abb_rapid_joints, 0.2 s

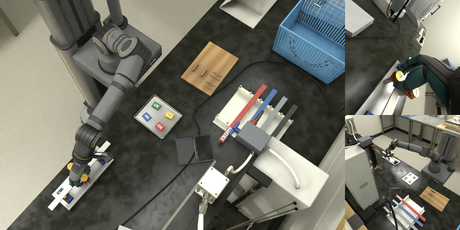R joints 6 51 -77 84 43 49 11, 342 -460 54, 1 2 -100, -1 -100 -2, 25, tips 12 20 104, 20 59 106, 5 57 104. Torso joints 518. Base. Camera 727 -456 1222, -23 29 -93, 79 61 0
MoveAbsJ [5.7,50.6,-76.9,83.6,43.4,48.8,10.6], vmax, fine, tool0;
g_MoveTo 25.1;
Set_thumb [12.0,20.2,104.4];
Set_index [20.1,58.8,105.5];
Set_middle [5.4,57.1,104.2];
Set_torso [517.9];
Set_base [0.0,0.0,0.0];

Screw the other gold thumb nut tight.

MoveAbsJ [21.4,34.1,-55.3,87.1,52.2,42.9,-39.5], vmax, fine, tool0;
g_MoveTo 25.2;
Set_thumb [11.7,20.4,104.3];
Set_index [20.0,58.9,105.5];
Set_middle [5.4,57.4,104.2];
Set_base [0.0,0.1,0.0];
